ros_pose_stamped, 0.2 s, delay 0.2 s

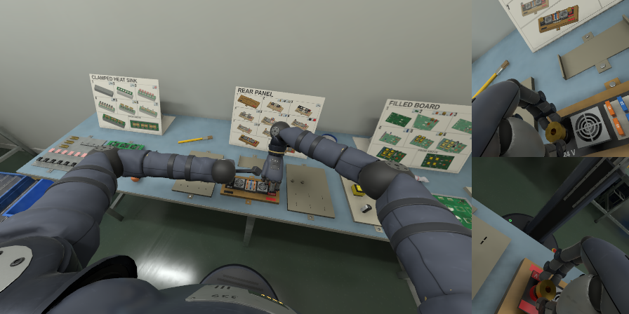R 485 -69 864, 0 0 -100, -100 2 0, 19, tips 14 29 124, 24 62 125, 7 64 125, -10 43 56, -22 42 51. L 483 111 864, 0 1 -100, -98 -21 0, 19, tips 16 -30 124, 24 -65 125, 6 -63 124, -10 -40 65, -21 -39 58. Base. Camera 127 15 1427, 64 13 -76, 19 -98 0
right_pose: {position: {x: 0.4848, y: -0.0693, z: 0.8644}, orientation: {x: -0.699, y: 0.715, z: -0.003, w: 0.001}}
right_gripper: {position: 0.0186}
right_thumb: {thumb_x: 0.0140, thumb_y: 0.0293, thumb_z: 0.1240}
right_index: {index_x: 0.0242, index_y: 0.0620, index_z: 0.1252}
right_middle: {middle_x: 0.0066, middle_y: 0.0637, middle_z: 0.1252}
right_ring: {ring_x: -0.0101, ring_y: 0.0427, ring_z: 0.0561}
right_little: {little_x: -0.0217, little_y: 0.0421, little_z: 0.0513}
left_pose: {position: {x: 0.4834, y: 0.1108, z: 0.8638}, orientation: {x: -0.779, y: 0.627, z: 0.003, w: 0.001}}
left_gripper: {position: 0.0194}
left_thumb: {thumb_x: 0.0157, thumb_y: -0.0295, thumb_z: 0.1242}
left_index: {index_x: 0.0236, index_y: -0.0645, index_z: 0.1254}
left_middle: {middle_x: 0.0061, middle_y: -0.0632, middle_z: 0.1244}
left_ring: {ring_x: -0.0097, ring_y: -0.0402, ring_z: 0.0646}
left_little: {little_x: -0.0214, little_y: -0.0392, little_z: 0.0582}
base: {forward: 0.0000, left: 0.0000, turn_left: 0.000}

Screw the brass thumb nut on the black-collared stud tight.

right_pose: {position: {x: 0.4845, y: -0.0684, z: 0.8644}, orientation: {x: -0.364, y: 0.931, z: -0.001, w: 0.000}}
right_gripper: {position: 0.0041}
right_thumb: {thumb_x: 0.0160, thumb_y: 0.0430, thumb_z: 0.1200}
right_index: {index_x: 0.0231, index_y: 0.0561, index_z: 0.1233}
right_middle: {middle_x: 0.0060, middle_y: 0.0567, middle_z: 0.1222}
right_ring: {ring_x: -0.0104, ring_y: 0.0420, ring_z: 0.0567}
right_little: {little_x: -0.0220, little_y: 0.0420, little_z: 0.0517}
left_pose: {position: {x: 0.4836, y: 0.1108, z: 0.8636}, orientation: {x: -0.467, y: 0.884, z: 0.002, w: -0.003}}
left_gripper: {position: 0.0037}
left_thumb: {thumb_x: 0.0165, thumb_y: -0.0440, thumb_z: 0.1196}
left_index: {index_x: 0.0226, index_y: -0.0555, index_z: 0.1235}
left_middle: {middle_x: 0.0061, middle_y: -0.0562, middle_z: 0.1224}
left_ring: {ring_x: -0.0097, ring_y: -0.0402, ring_z: 0.0606}
left_little: {little_x: -0.0208, little_y: -0.0392, little_z: 0.0544}
